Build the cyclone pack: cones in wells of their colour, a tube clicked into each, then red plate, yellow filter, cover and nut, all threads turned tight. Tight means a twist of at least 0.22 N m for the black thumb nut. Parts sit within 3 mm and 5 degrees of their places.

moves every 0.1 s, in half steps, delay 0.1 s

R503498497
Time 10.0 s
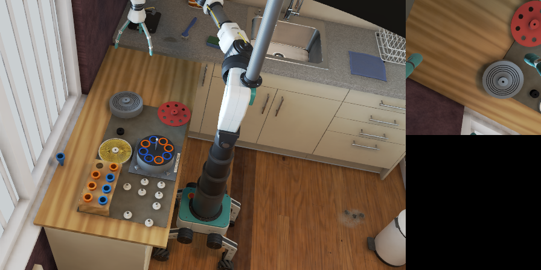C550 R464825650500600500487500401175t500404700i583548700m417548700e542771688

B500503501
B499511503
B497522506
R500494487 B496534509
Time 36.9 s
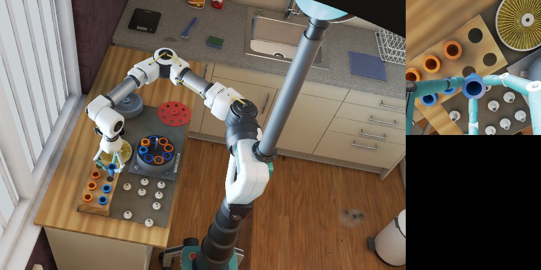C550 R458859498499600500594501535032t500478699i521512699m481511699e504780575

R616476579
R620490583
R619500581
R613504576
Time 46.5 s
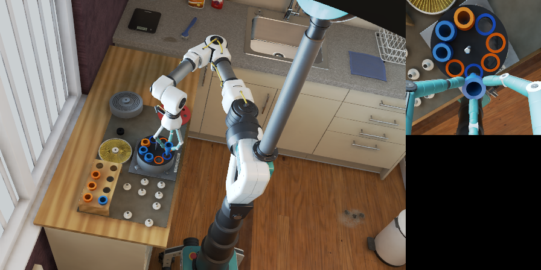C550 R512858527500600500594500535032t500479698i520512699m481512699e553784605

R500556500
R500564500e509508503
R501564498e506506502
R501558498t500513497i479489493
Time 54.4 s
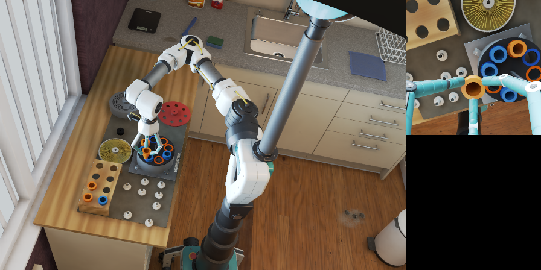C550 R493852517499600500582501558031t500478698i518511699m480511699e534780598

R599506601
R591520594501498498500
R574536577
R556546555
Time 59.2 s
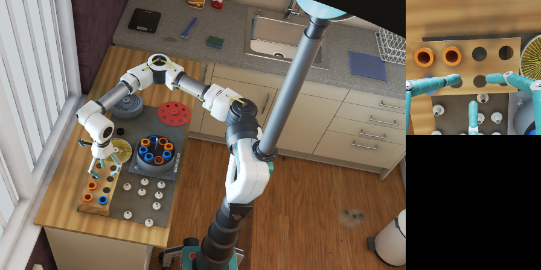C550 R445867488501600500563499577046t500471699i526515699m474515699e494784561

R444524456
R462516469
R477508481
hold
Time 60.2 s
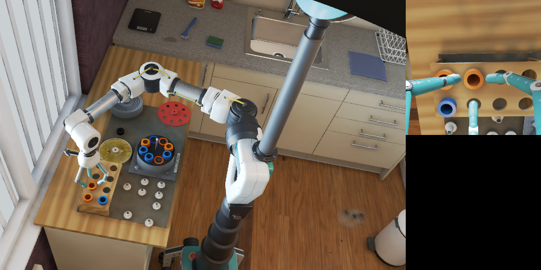C550 R437870482500600500562500579046t500471699i526515699m474515699e490786553

R501540498
R499542497
R501536496
R503528497
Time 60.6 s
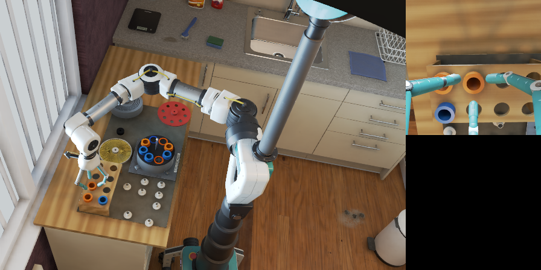C550 R436876482500600500562500578046t500471699i526515699m474515699e489789552

hold
hold
hold
Rt500503500i498499500m502499500
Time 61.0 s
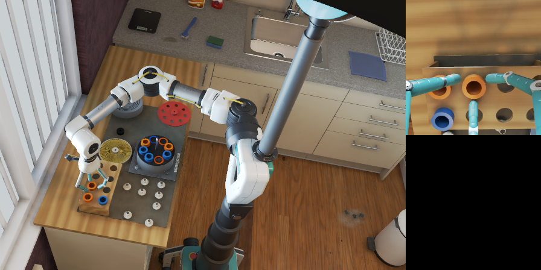C550 R436879482500600500562500578046t500471699i526515699m474515699e489790552

Rt500505500i496498500m503498500
Rt500505500
Rt500504500i496498500m503498500
Rm503498500
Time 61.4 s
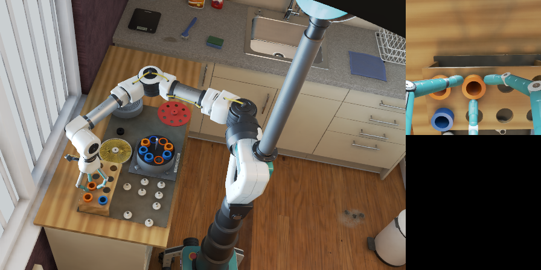C550 R436879482500600500562500578037t500476700i522513699m478513699e489790552

Rt500504499i495497499m504498499
Rt500510497i488493496m511493497
Rt500512496i485491495m514492496
R503496499t500513496i484490494m515491495
R503480499t500512497i484491495
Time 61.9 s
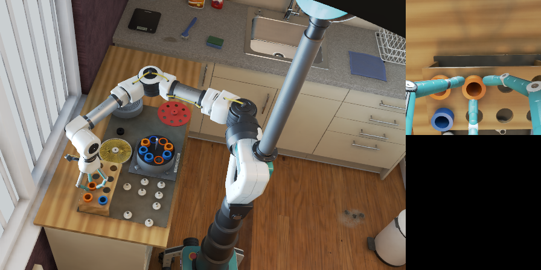C550 R436879482500600500562500578033t500479698i520512699m479512699e489790552

R503458499m516491495
R504424500500498500500i483491495
R509398505500496500500
R525388524500490500500
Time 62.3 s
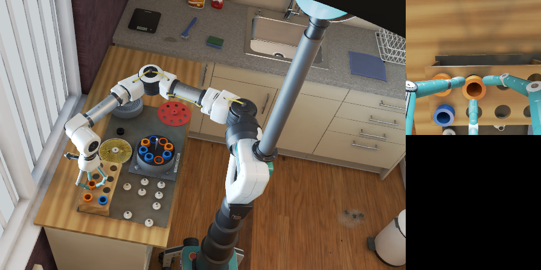C550 R436873482500600500562500579032t500479699i520512699m479512699e490786553

R543390550502486501500t500511497i484491495
R565410578500482500500
R580430596501480498500e568464604
R590452608501480498500
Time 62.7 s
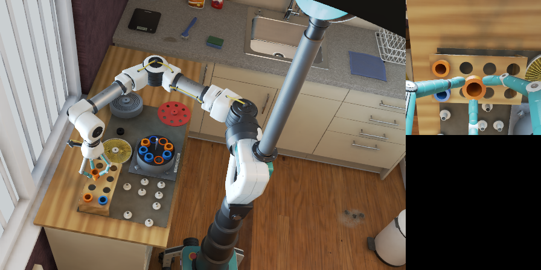C550 R442858490499600500556501583032t500479698i520512699m479512699e496779565

R593466611501480498500
R598474609501480498500
R601478608501480498500
R606478606501480498500i483492495
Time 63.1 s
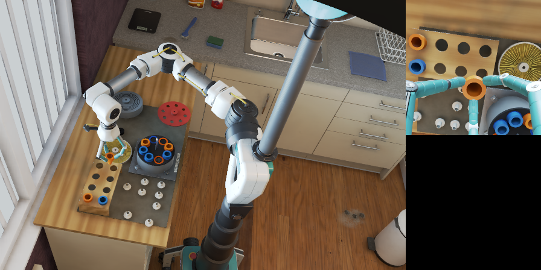C550 R456852507499600500547501588032t500479698i520512699m479512699e510777581

R609480603501480498500
R613480598501480498500i482492494m517490494
R616480595501480498500
R618480589501480498500
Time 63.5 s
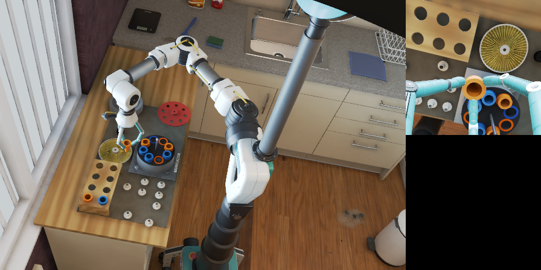C550 R472850523500600499537501593032t500479698i519512699m479512699e528779595

R622482586503480499500
R625490583503480499500
R624502580501480498500
R614524572501482498500i483490494m518491494
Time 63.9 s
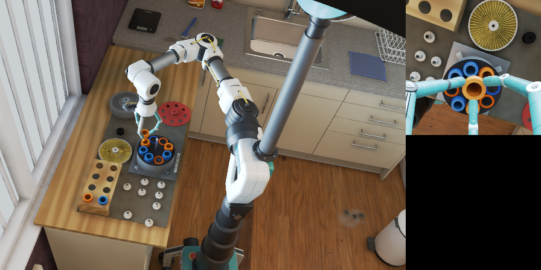C550 R490848536499600500527500596032t500479698i519512699m479512699e550781604

R600544563501482498500
R575560545501484498500
R549568529501488498500
R527560512
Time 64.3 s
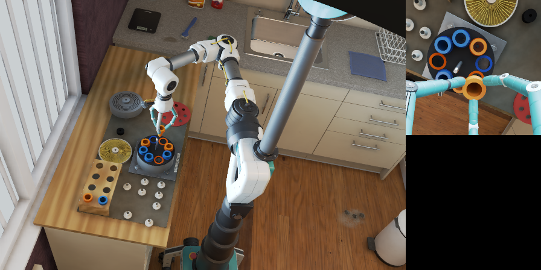C550 R505854546500600500518500598032t500479698i520512699m479512699e568785608

R513548505
R508528501
R504514500
Ri482492494
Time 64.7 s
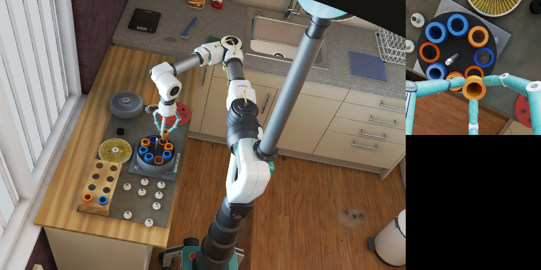C550 R507862547501600500516500599032t500479698i520512699m479512699e570785608

hold
hold
hold
R501518496
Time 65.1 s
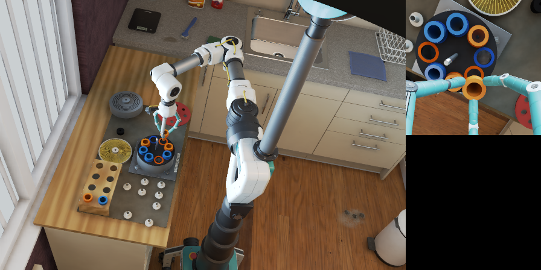C550 R507862547500600500516500599032t500479698i520512699m479512699e570785608

R500538496
R500556496
R499560497
R501552498
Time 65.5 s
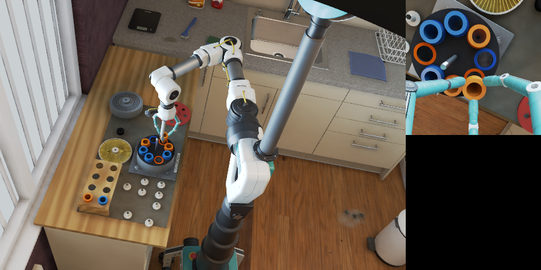C550 R506869547501600500516500599032t500479698i520512699m479512699e569786608

R501542498t500508498i486493496m514493496
R501528496t500503500i495498499m505498499
R501516496t500499500i501500500m499500500
Rt500499500i501501500m499501500
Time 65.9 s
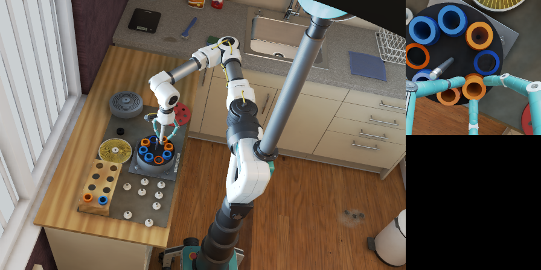C550 R506875547501600500516500599034t500478699i521513699m478513699e568786608

R503502497t500498500i501501500m499501500
Rt500498500i502501500m498501500
Rt500496500i503502500m497502500
Rt500496500
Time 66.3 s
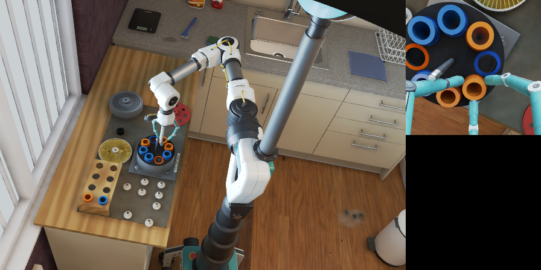C550 R506875547500600500516500599040t500475699i523514699m476514699e568786608

Rt500496500i502501500m499500500
R503494499
R503476499t500498500i501500500
R501452496m499500500
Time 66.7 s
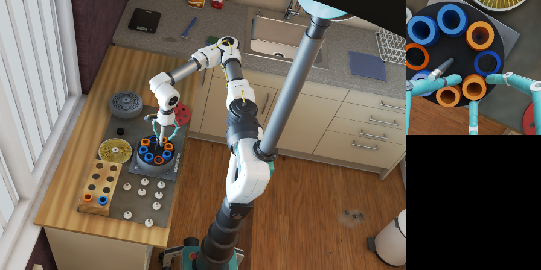C550 R506875547501600500516500599045t500471699i525515699m475514699e568786608

R500420489
R496392475
R492382448
R483386419
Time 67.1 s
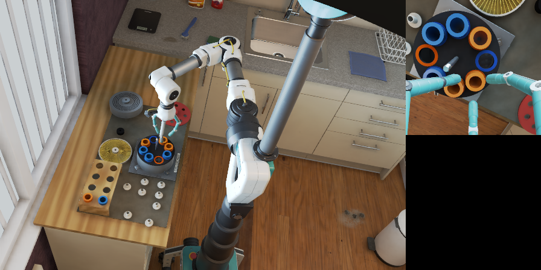C550 R506861545500600500517500599046t500470699i525515699m474515699e567785608

R474412388
R462438368
R444460364e339462446
R424472371e342456437
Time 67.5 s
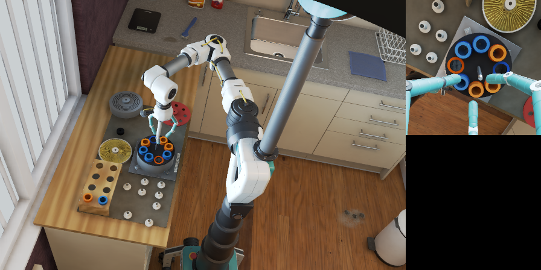C550 R500850528500600500516500599046t500470699i525515699m474515699e545783603

R400476390
R380482408
R371492418499500502500
R368504419
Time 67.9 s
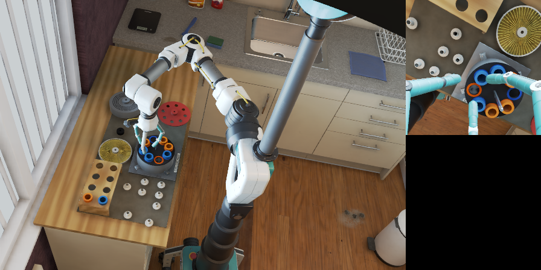C550 R484847512501600500516500599046t500470699i525515699m474515699e522777591

R372520414e399496415
R379532408
R385544402
R393552398
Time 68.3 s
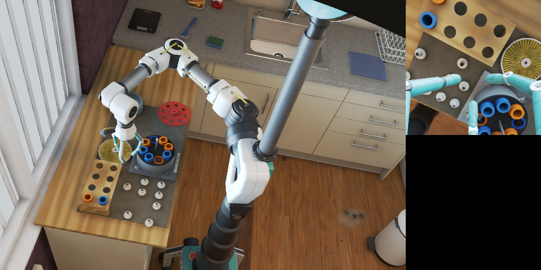C550 R464852500501600500516500599046t500470699i525515699m474515699e506776577

R399558394
R403562393
R408562393
R414560398
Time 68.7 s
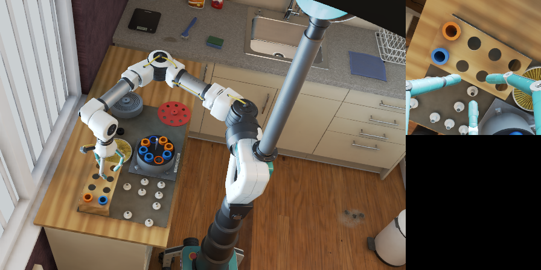C550 R449861484501600500516500599046t500470699i525515699m474515699e493781560

R425554410
R437546423
R453534442
R467522458
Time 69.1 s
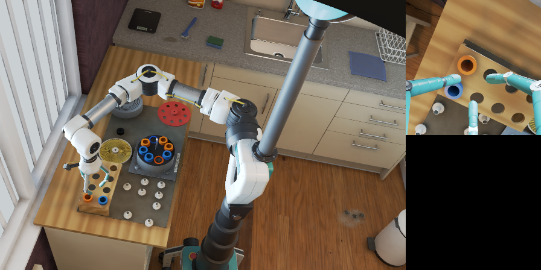C550 R438869472501600500516500599046t500470699i525515699m474515699e486785545

R480512473
hold
hold
hold
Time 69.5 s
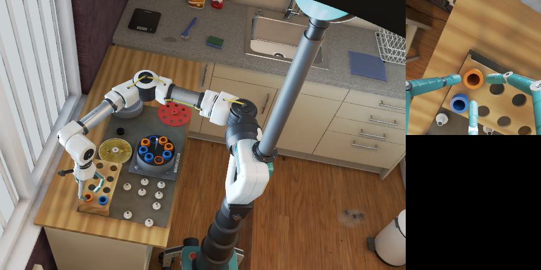C550 R435870468500600500516500599046t500470699i525515699m474515699e485786541

R503498499
hold
R503500499
R501514498
R501528496
R501540496
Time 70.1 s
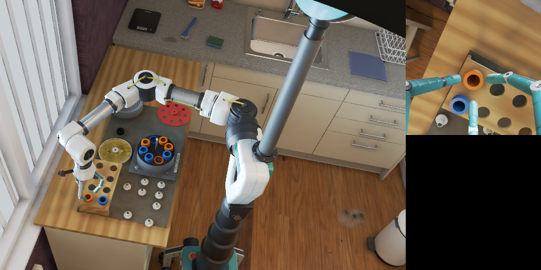C550 R435872469500600500516500599046t500470699i525515699m474515699e485787541

R501542496
R501536498
R501528498
hold
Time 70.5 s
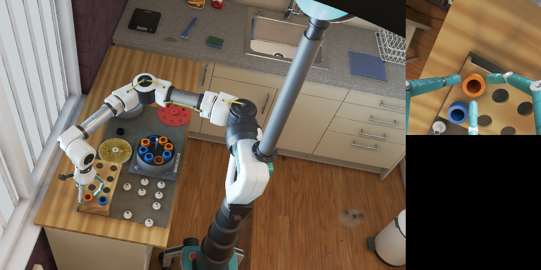C550 R435878468500600500516500599046t500470699i525515699m474515699e485790540

hold
hold
Rt500502500i498498500m502499500
Rt500504500i496497500m504498500
R503498497
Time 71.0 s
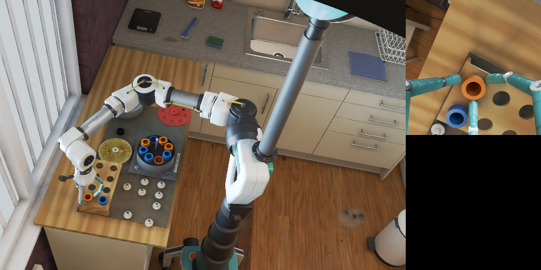C550 R434879468500600500516500599044t500472699i524514699m475514699e485791540

Rt500504500i496498500m504498500
Rt500501500m502499500
Rt500507498i490494497m510495497
Rt500514496i481489493m519489494
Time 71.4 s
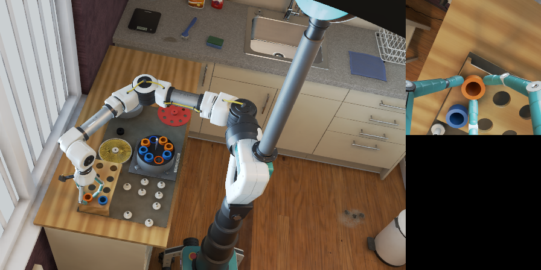C550 R434879468500600500516500599035t500476699i520512699m479512699e485791540

R503498499t500519494i475486490m525486490
R503494499m524486491
R503478499
R503456499i475487491
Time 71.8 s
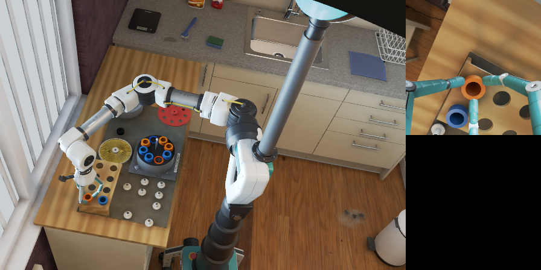C550 R435879468500600500516500599031t500478698i519511699m481511698e485791540

R508424501
R519400505500502500500
R550398521500508500500
R585410536502512501500e527448570
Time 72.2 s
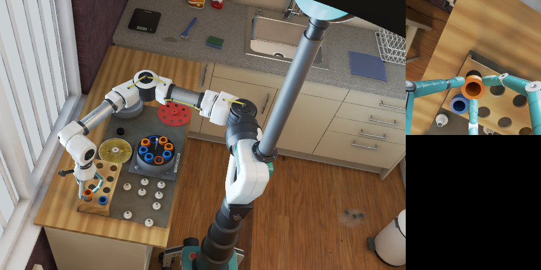C550 R437867469500600499517501598031t500478698i519511699m480511698e486785543

R613434553500516500500e540454592
R629452561501516498500e548466601
R634466569501518498500
R634470576501518498500
